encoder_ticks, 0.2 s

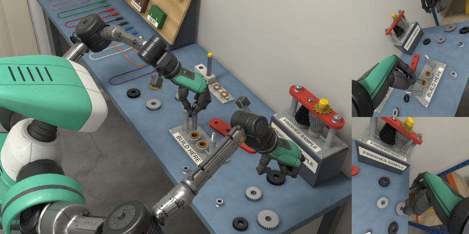R joints -20 134 66 78 95 -74 37, 707 -282 134, -1 0 -100, 99 -13 -1, 24, tips 17 20 107, 16 74 107, 6 44 74, -10 40 66, -21 39 60. L joints 145 32 -82 101 85 -80 51, 587 0 135, 6 -2 -100, -93 37 -6, 2, tips 16 -37 124, 21 -49 125, 3 -60 126, -12 -48 122, -27 -51 109. Torso joints 27. Base. Camera 230 -916 1001, 23 70 -67, 95 -31 1
1826,3572,2795,2934,3127,1208,2465,24,17,20,107,16,74,107,6,44,74,-10,40,66,-21,39,60,3693,2410,1110,3196,3021,1136,2626,2,16,-37,124,21,-49,125,3,-60,126,-12,-48,122,-27,-51,109,27,0,0,2048

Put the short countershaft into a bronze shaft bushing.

1826,3572,2795,2934,3127,1208,2465,24,17,20,107,16,74,107,6,44,74,-10,40,66,-22,39,59,3691,2410,1108,3198,3018,1138,2628,0,14,-49,120,21,-46,124,4,-48,120,-12,-48,122,-28,-51,109,27,0,0,2048
